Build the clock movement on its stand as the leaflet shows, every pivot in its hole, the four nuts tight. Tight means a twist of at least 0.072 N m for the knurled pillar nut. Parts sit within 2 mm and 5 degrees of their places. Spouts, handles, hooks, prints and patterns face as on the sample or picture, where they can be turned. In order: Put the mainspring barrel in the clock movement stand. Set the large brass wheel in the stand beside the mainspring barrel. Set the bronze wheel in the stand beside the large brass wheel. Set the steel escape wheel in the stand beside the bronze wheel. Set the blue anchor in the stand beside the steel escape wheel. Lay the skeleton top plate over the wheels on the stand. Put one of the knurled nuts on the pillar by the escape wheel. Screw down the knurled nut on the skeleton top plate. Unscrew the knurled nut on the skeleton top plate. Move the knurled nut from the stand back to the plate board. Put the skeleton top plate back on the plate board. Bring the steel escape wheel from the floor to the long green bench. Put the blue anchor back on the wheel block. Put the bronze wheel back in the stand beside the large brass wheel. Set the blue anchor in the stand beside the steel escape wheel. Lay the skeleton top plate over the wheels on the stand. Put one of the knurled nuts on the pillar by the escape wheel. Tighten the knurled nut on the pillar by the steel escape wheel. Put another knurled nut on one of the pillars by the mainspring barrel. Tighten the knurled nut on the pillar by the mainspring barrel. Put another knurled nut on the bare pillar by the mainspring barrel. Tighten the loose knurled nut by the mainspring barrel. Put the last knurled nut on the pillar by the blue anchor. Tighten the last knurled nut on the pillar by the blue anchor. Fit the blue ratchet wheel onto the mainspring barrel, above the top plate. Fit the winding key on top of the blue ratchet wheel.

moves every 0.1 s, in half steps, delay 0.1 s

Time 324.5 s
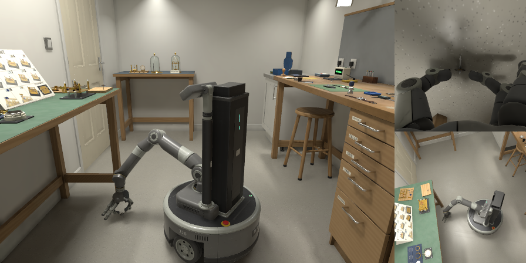C517 R365773647498600498420497441035t500469658i530624657m500528660r470623659e434632652

R500524500
R500518500
R500510500
hold
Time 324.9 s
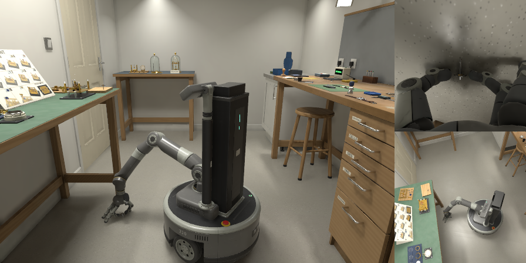C517 R365777647498600498420497441035t500469658i530624657m500528660r470623659e433635652

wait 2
Rt500506500m500495500r500502498
hold
Rm500495500
Rt500503500m500495500
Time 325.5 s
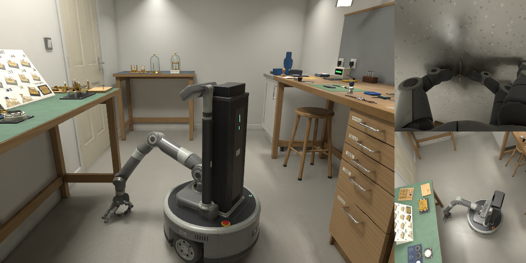C517 R365777647497600498420497441027t500474658i530624657m500524660r470622659e433634652

Rt500502500m500495500
Rt500503500m500495500
Rt500504500m500495500
Rt500500499i500499501m500498499r500502498
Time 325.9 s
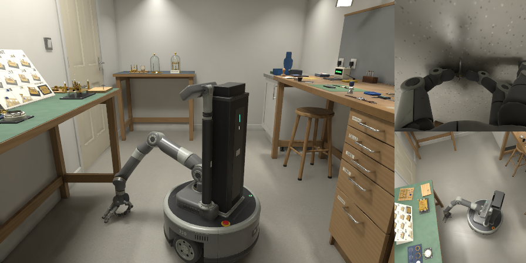C517 R365777647497600498420497441020t500476659i530624657m500520661r470622659e433634652

Rt500500498i500496504m500497498r500499501
Ri500494505r500497502
R500498500t500503499i500492506m500496499r500497502
R500496500i500493506r500497502
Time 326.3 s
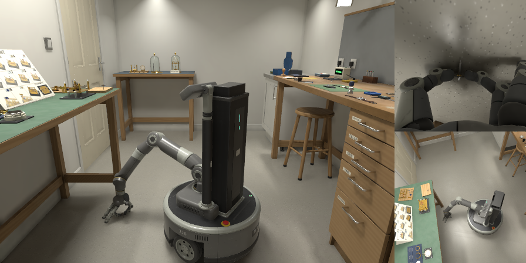C517 R365777647498600498420497441020t500475658i530620661m500519660r470619662e433634652

R500494500500506500500i500493505m500497499r500494504
R504496501500516500500t500502499r500493505
R507498504500530500500i500499501
R511500506500544500500i500499501
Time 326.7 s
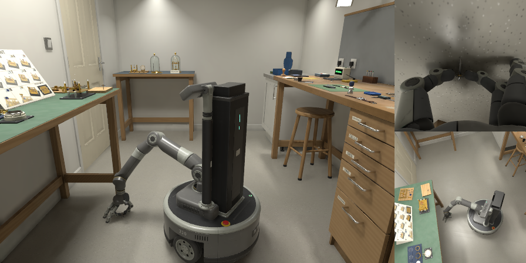C517 R366776647497600498415497448019t500476658i530611667m500519660r470613666e433633651

R515498504500556500500
R520498506500566500500i500501499r500499501
R521500505500572500500i500501499
R520500500500572500500
